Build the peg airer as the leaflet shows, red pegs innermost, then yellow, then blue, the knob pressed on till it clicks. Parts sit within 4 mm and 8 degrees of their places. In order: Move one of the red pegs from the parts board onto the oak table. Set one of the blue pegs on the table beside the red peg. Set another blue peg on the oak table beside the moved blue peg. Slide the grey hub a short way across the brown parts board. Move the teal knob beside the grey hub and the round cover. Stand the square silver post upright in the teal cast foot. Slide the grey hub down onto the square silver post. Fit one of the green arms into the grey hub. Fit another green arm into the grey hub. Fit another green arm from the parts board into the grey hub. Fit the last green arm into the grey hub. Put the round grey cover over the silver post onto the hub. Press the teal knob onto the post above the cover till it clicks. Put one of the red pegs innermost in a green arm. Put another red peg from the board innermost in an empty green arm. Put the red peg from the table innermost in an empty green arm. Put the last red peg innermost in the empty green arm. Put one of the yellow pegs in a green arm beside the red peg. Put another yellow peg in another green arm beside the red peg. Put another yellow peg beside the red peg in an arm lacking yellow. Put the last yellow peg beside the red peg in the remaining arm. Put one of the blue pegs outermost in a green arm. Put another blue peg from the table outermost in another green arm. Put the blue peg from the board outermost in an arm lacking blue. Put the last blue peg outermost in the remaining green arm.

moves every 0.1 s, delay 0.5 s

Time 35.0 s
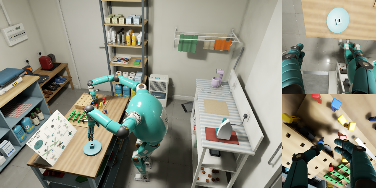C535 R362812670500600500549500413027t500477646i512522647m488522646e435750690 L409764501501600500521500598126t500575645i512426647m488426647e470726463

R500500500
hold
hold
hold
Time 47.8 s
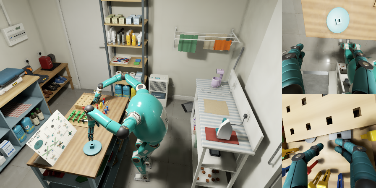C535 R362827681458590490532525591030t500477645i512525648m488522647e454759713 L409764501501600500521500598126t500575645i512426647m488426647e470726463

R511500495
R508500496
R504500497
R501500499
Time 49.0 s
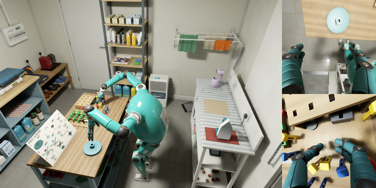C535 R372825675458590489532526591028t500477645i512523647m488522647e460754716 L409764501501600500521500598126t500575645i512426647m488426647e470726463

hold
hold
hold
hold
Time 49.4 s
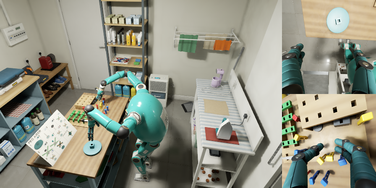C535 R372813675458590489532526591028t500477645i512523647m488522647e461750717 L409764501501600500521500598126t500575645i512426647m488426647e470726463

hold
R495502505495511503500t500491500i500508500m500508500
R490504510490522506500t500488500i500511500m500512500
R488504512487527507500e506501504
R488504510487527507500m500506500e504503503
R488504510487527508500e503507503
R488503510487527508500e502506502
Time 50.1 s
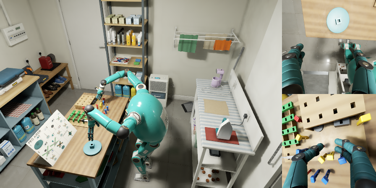C535 R372812675458590489532526591028t500477645i512523647m488522647e462750717 L409764501501600500521500598126t500575645i512426647m488426647e470726463

R489505511487527507500
R488505511487527507500
R487505510487527507500
R487504510487528508500
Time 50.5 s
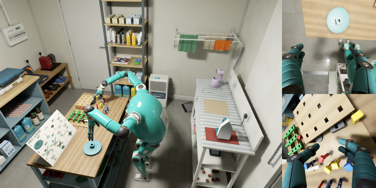C535 R367814680446584492558544569050t500466645i512533647m488533647e464751718 L409764501501600500521500598126t500575645i512426647m488426647e470726463

R488504510487528508500
R489503509488526507500
R493502506493516504500
hold
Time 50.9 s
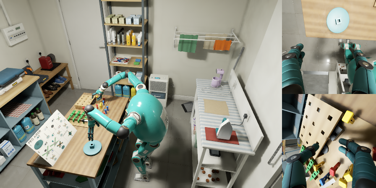C535 R362815685436577500572561533051t500465645i512534647m488533647e464755719 L409764501501600500521500598126t500575645i512426647m488426647e470726463

hold
R500500499500500500500
hold
R500500500
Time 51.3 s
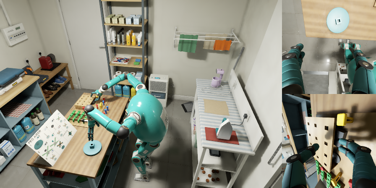C535 R357817689430570513570571491051t500465645i512534647m488533647e461760718 L409764501501600500521500598126t500575645i512426647m488426647e470726463

hold
hold
R497505501
R494509501e495502497
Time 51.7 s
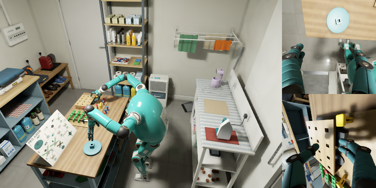C535 R356817690430570515568572486051t500465645i512534647m488533647e460761717 L409764501501600500521500598126t500575645i512426647m488426647e470726463

R491509501e493502496
R489505502
R489503502
R489501502
R490501502
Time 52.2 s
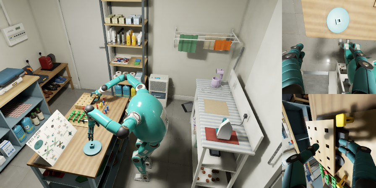C535 R355818690430570515568572486051t500465645i512534647m488533647e460762717 L409764501501600500521500598126t500575645i512426647m488426647e470726463

R491502502
R494502502
R497502501
R499502500
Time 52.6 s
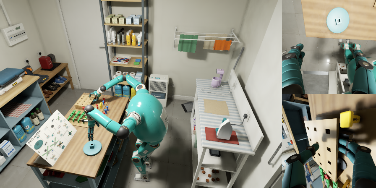C535 R351820691430570515568572486051t500465645i512534647m488533647e457763715 L409764501501600500521500598126t500575645i512426647m488426647e470726463

R500502500
R500502500
hold
hold
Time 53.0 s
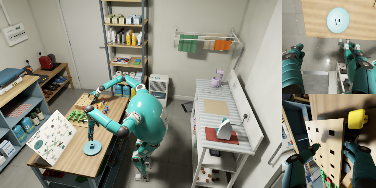C535 R347821692430570515568572486051t500465645i512534647m488533647e454764714 L409764501501600500521500598126t500575645i512426647m488426647e470726463

Ri500501499m500501500
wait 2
R500501500
Rm500502500
R501502499i500500501
R503501498
R507501497i500501501m500503500
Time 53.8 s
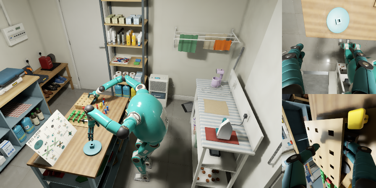C535 R347822692430570515568572486051t500465645i512534646m488533647e454764714 L409764501501600500521500598126t500575645i512426647m488426647e470726463

R509501497
R511501496i500502500
R512501496i500503500m500504500
R513501496m500504501
R513501495i500504500
R513501495m500505501
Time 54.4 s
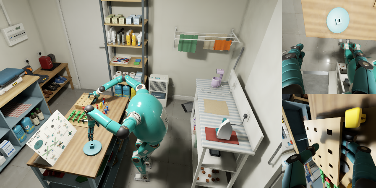C535 R349822691430570515568572486050t500465645i512532647m488533646e455764714 L409764501501600500521500598126t500575645i512426647m488426647e470726463

R512501495e507496504
R512501495e507496504
R511501496i500503501e505497503
R510502497
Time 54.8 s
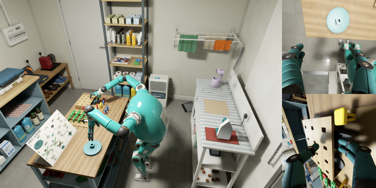C535 R353822689430570515568572486050t500465645i512532646m488533646e458764716 L409764501501600500521500598126t500575645i512426647m488426647e470726463

R508502498
R504502498499500500500
hold
Rm500505501
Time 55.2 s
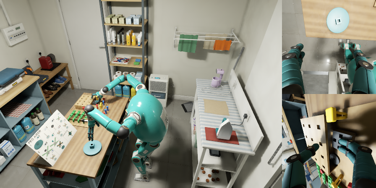C535 R359822687430570515568572486052t500465645i512534646m488534647e460763718 L409764501500600500521500598126t500575645i512426647m488426647e470726463

Ri500504500
hold
hold
R502502498
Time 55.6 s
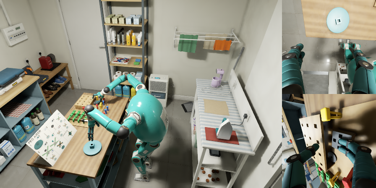C535 R362822686430570515568572486051t500465645i512533647m488534646e462762719 L409764501501600500521500598126t500575645i512426647m488426647e470726463

R503502496
R504501494
R503501494
R502502496i500504501
R501501498
R500499499m500505500
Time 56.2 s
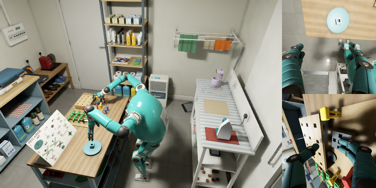C535 R362822685430570514568572486051t500465645i512534646m488533647e462762719 L409764501501600500521500598126t500575645i512426647m488426647e470726463

R500493500
R501477498500501499500
R504462494499504498500i500499500m500499500
R515463482494510492500i500497499m500497500e493478493
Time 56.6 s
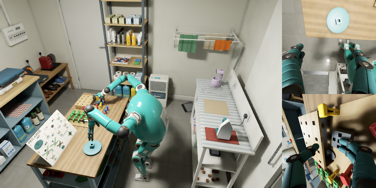C535 R363822683430570514568572486052t500465645i512534647m488534647e462763719 L409764501501600500521500598126t500575645i512426647m488426647e470726463

R525473469490515485500m500496500e484479487
R530479462489518482500e478482482
R532483460489520481500
R533482460488521481500
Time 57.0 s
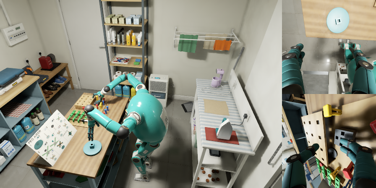C535 R364815682431570515569571485055t500465645i512537647m488538647e462761719 L409764501501600500521500598126t500575645i512426647m488426647e470726463

R533485461488521480500
R533484460488521481500
R533484460488521481500
R531485463488520481500
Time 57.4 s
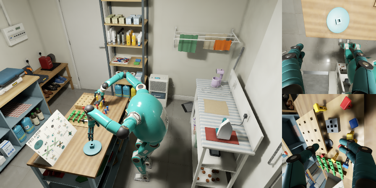C535 R375804669450585517575552459052t500465645i512534646m488535647e457752714 L409764501501600500521500598126t500575645i512426647m488426647e470726463

R527486467489517483500e489493486
R517492480493510490500
R506497493497504496500
hold
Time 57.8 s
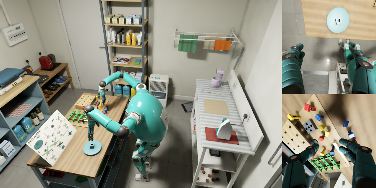C535 R390798652480597511568522430052t500465645i512534646m488534647e448748706 L409764501501600500521500598126t500575645i512426647m488426647e470726463

hold
hold
hold
hold
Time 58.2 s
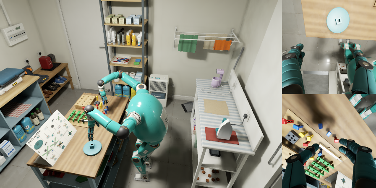C535 R400793641499600500555501417052t500465645i512534646m488534647e443746700 L409764501501600500521500598126t500575645i512426647m488426647e470726463

B499498501
B499496503
B498494504
B497492505
B497490506
R501500500 B496488508
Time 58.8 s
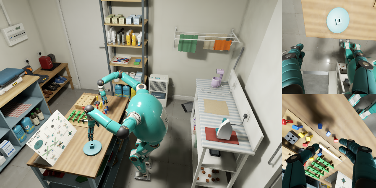C535 R399793641500600500555500416052t500465645i512534646m488534647e443746700 L409764501501600500521500598126t500575645i512426647m488426647e470726463

B496485509
B495483510
B494482511
B494481513
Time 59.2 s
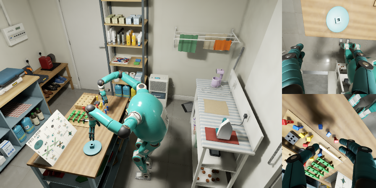C535 R400793642500600500556500417052t500465645i512534646m488534647e443746702 L411764502501600500520500598126t500575645i512426647m488426647e472726465

B493479514
B493476515
B492475516
B492473517
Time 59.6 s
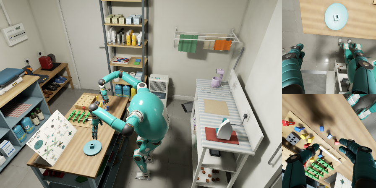C535 R402793644500600500558500419052t500465645i512534646m488534647e443746706 L417764505501600500517500599126t500575645i512426647m488426647e479726470

B491472518
B491470519
B491469520
B490467521
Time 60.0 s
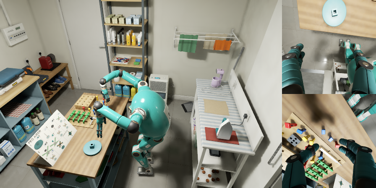C535 R404793648500600500561500421052t500465645i512534646m488534647e443746711 L425764509501600500513500599126t500575645i512426647m488426647e488726477

B490466522
R500500500 B490465522
B489464523
B489463523
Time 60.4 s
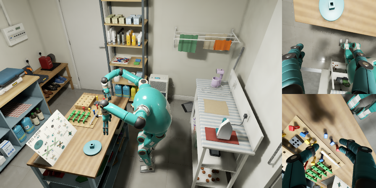C535 R407793654500600500565500424052t500465645i512534646m488534647e443746719 L435764516501600500508500600126t500575645i512426647m488426647e500726487

B488462524
B488462525
B488461525
B488460526
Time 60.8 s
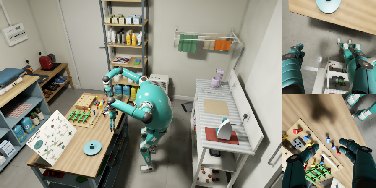C535 R410793660500600500570500429052t500465645i512534646m488534647e441746728 L447764525501600500501500600126t500575645i512426647m488426647e514726500

B488459526
B488459526
B488459526
B488459526
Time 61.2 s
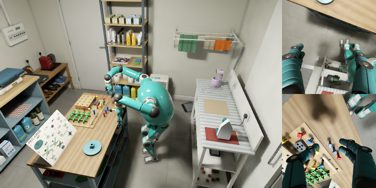C535 R413793668500600500575500434052t500465645i512534646m488534647e439746737 L460764536501600500494500600126t500575645i512426647m488426647e528726516

B488458526
B488458526
B488459526
B487459527
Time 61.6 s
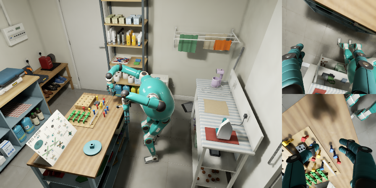C535 R415793677500600500580500440052t500465645i512534646m488534647e436746748 L472764549501600500486500599126t500575645i512426647m488426647e542726534

B487459526
B488460526
B489461525
B489461525
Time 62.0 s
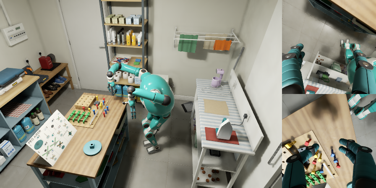C535 R417793686500600500585500447052t500465645i512534646m488534647e432746758 L484764563501600500479500598126t500575645i512426647m488426647e554726553

B488462524
B488462524
B489463523
B490464523
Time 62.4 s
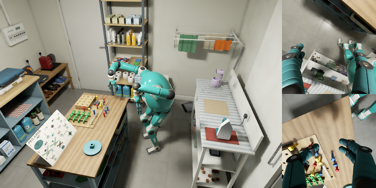C535 R419793695500600500589500453052t500465645i512534646m488534647e428746768 L495764577500600500471500596126t500575645i512426647m488426647e566726573

B490466522
B490467521
B490469520
B490470519
